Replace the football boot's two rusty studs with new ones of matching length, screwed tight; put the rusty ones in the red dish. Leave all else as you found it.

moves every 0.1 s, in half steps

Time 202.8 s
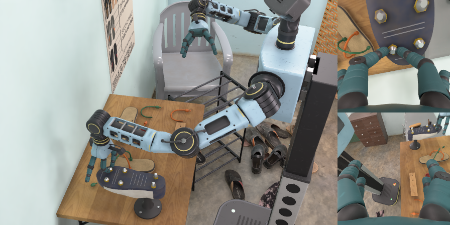C542 R528731603499551414403519512112t519434631i519566631m481566631r481434631e597733666 L439789499500600500450500413013t519513633i519484632m481408615r481592615e512734475

L522502522500662500500
L526502517500662500500
L530502512500660500500
L532502504501660498500
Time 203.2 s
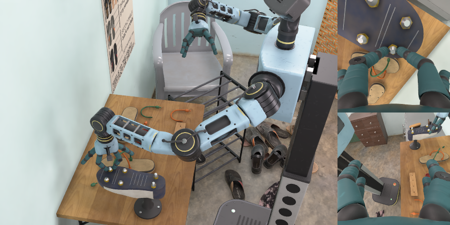C542 R528731603499551414403519512112t519434631i519566631m481566631r481434631e597733666 L442789501499600500401499485013t519513633i519484632m481408615r481592615e513734472

L532502498501660498500e511500474
L530502491501660498500
L528502486501662498500
L525502481501662498500
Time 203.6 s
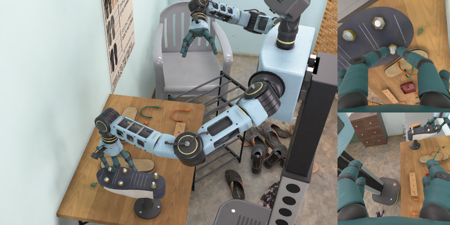C542 R528731603499551414403519512112t519434631i519566631m481566631r481434631e597733666 L446789500499600500426500568013t519512633i519483633m481408615r481592615e515733467

L520502477501660498500
L515502473500660500500
L508502471500660500500
L502502469500660500500
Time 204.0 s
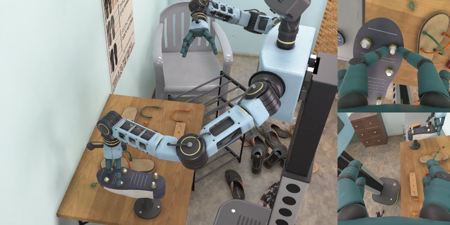C542 R528731603499551414403519512112t519434631i519566631m481566631r481434631e597733666 L448789497499600500495500600013t519512633i519483633m481408615r481592615e517731462

L495502471498660499500
L490502473498660499500
L484502478498662499500
L478502482498662499500
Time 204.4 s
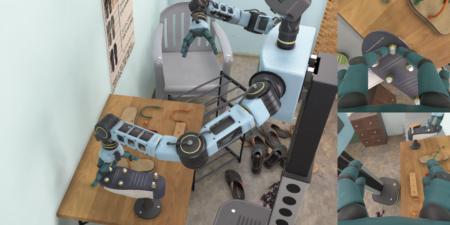C542 R528731603499551414403519512112t519434631i519566631m481566631r481434631e597733666 L446789493500600500582500558013t519512633i519483633m481408615r481592615e516729461

L477502488500662500500
L475502492500652500500
L482502496500610500500
L490502499498562499500
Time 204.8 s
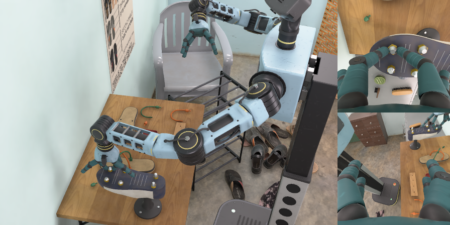C542 R528731603499551414403519512112t519434631i519566631m481566631r481434631e597733666 L443789492500600501599500486013t519512633i519483633m481408615r481592615e514727464

L496502501
hold
hold
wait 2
Lt500506499i500497500
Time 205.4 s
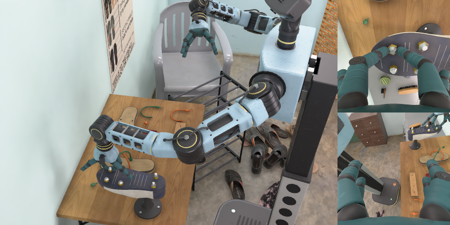C542 R528731603499551414403519512112t519434631i519566631m481566631r481434631e597733666 L443789492500600500598500479013t519512633i519483633m481408615r481592615e514727465

Lt500505498i500496500
Lt500505498i500495500
Lt500506498i500497500
Lt500509500i500501500
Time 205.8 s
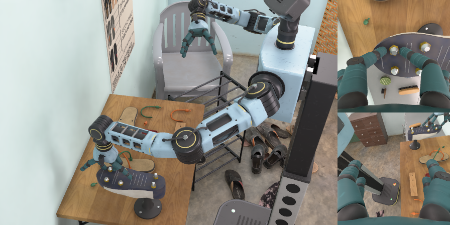C542 R527731603499551414403519513112t519434631i519566631m481566631r481434631e597733666 L442790492500600500598499480021t519517631i519480633m481408615r481592615e514727465

Lt500507501i500502500
Lt500501501
Lt500497501i500500499
Lt500496500
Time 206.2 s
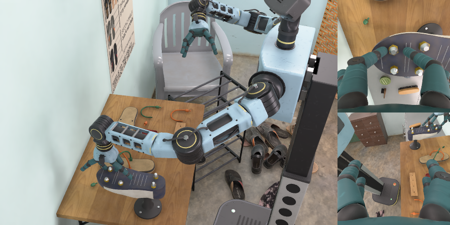C542 R528731603499551414403519513112t519434631i519566631m481566631r481434631e597733666 L442790492500600500598500480027t519524631i519481632m481408615r481592615e514727465

Lt500497500
hold
hold
L511496499500452500500
